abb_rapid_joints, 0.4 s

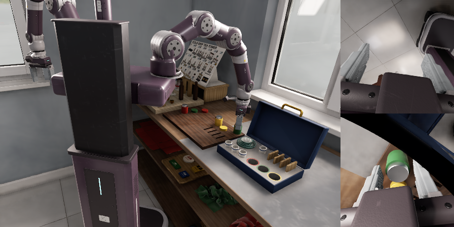R joints 49 61 37 56 0 26 45, 345 -522 67, 0 0 -100, -100 8 0, 55. L joints 66 31 17 110 0 23 -66, 204 516 258, 0 0 -100, 0 -100 0, 94. Torso joints 836. Base. Camera -825 -400 645, 89 19 -42, 22 -97 3
T_ROB_R: MoveAbsJ [49.4,60.8,37.4,56.3,-0.1,25.8,45.2], vmax, fine, tool0;
T_ROB_R: g_MoveTo 54.6;
T_ROB_L: MoveAbsJ [66.4,30.9,16.5,110.0,0.0,22.7,-66.4], vmax, fine, tool0;
T_ROB_L: g_MoveTo 94.0;
Set_torso [836.5];
Set_base [0.0,0.0,0.0];

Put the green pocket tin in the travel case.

T_ROB_R: MoveAbsJ [49.5,61.4,37.4,55.9,-0.1,25.3,45.1], vmax, fine, tool0;
T_ROB_L: MoveAbsJ [66.4,30.8,16.6,110.0,-0.1,22.7,-66.4], vmax, fine, tool0;
